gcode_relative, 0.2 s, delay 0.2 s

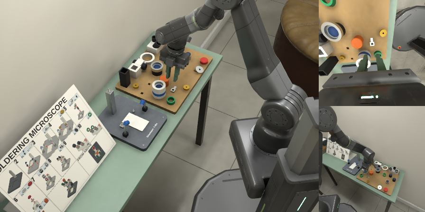R 404 319 94, -14 11 -98, -61 -79 0, 24. Base. Camera -688 505 1236, 63 -8 -77, -13 -99 -1

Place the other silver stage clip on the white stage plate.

G91 G1 X0.0 Y-0.9 Z-18.9
